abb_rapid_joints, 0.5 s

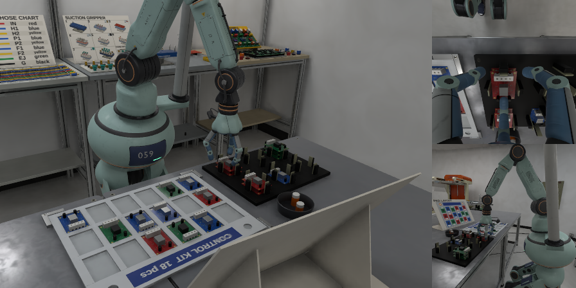R joints -22 16 129 -10 25 -32, 314 141 39, 0 0 -100, 45 89 0, 73, tips 0 -45 147, 38 22 147, -39 22 147. Torso joints 187. Base. Camera 1119 -484 528, -74 54 -40, 57 82 5
MoveAbsJ [-22.4,16.3,129.2,-9.8,24.6,-31.9], vmax, fine, tool0;
g_MoveTo 73.3;
Set_thumb [0.0,-44.8,146.9];
Set_index [38.5,22.4,146.9];
Set_middle [-38.7,22.2,147.0];
Set_torso [186.6];
Set_base [0.0,0.0,0.0];

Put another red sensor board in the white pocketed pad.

MoveAbsJ [-22.4,17.0,129.3,-10.1,23.8,-32.2], vmax, fine, tool0;
g_MoveTo 63.9;
Set_thumb [0.0,-39.8,146.9];
Set_index [34.5,19.4,146.9];
Set_middle [-33.7,20.1,147.0];
Set_base [0.0,0.1,0.0];
